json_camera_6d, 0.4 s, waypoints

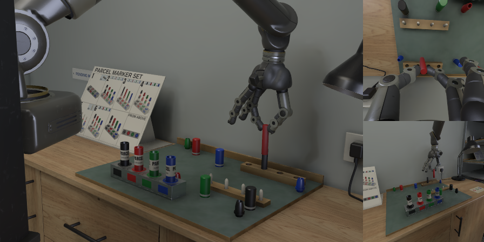R 237 9 1242, -5 96 27, -73 -22 64, 11, tips 0 -19 175, 30 96 175, 0 16 178, -30 100 174. Base. Camera 480, 2 -97 -23
{"arm": {"position": [0.237, 0.009, 1.242], "rotation": [-0.681, 0.166, -0.713, -0.730, -0.225, 0.645], "gripper": 0.011, "thumb": [0.000, -0.019, 0.175], "index": [0.030, 0.096, 0.175], "middle": [0.000, 0.016, 0.178], "ring": [-0.030, 0.100, 0.174]}, "base": [0.000, 0.000, 0.000]}

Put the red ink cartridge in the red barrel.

{"arm": {"position": [0.137, -0.002, 1.238], "rotation": [-0.681, 0.158, -0.716, -0.730, -0.229, 0.644], "gripper": 0.000, "thumb": [0.000, -0.001, 0.168], "index": [0.030, 0.094, 0.176], "middle": [0.000, -0.012, 0.164], "ring": [-0.030, 0.094, 0.176]}, "base": [0.000, 0.000, 0.000]}
